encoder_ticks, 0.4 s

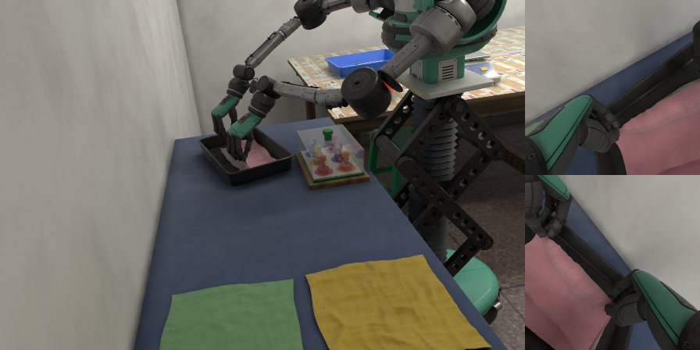R joints 81 44 -108 72 90 -25 4, 601 -216 62, -2 5 -100, 90 44 0, 0, tips 15 40 124, 21 54 125, 4 54 125, -12 48 122, -28 50 109. L joints 54 8 -70 72 14 -76 76, 566 -19 68, 1 -2 -100, -97 -24 -1, 1, tips 15 -40 123, 21 -53 125, 4 -59 124, -12 -52 122, -28 -54 109. Torso joints 322. Base. Camera 585 1233 608, -5 -90 -44, -99 11 -11
2970,2545,821,2865,3073,1762,2097,0,15,40,124,21,54,125,4,54,125,-12,48,122,-28,50,109,2662,2143,1257,2866,2204,1178,2912,1,15,-40,123,21,-53,125,4,-59,124,-12,-52,122,-28,-54,109,322,0,0,2048

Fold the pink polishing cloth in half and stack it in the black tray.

2945,2522,834,2823,3094,1770,2064,0,16,46,121,21,48,123,4,52,124,-12,48,122,-28,50,109,2658,2128,1255,2814,2196,1218,2909,1,16,-45,121,21,-48,123,4,-59,124,-12,-52,122,-28,-55,109,322,0,0,2048
